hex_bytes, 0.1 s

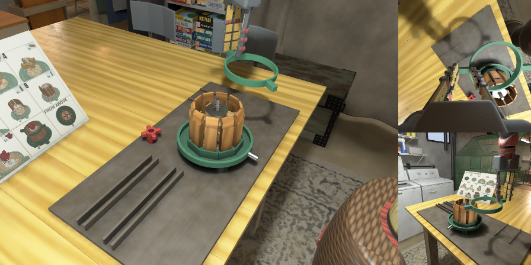R 109 317 786, -5 100 7, 48 8 -87, 35. Camera 558, 1 63 78, 100 -2 0

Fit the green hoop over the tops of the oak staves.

7A28F97B981A82CA3DD36
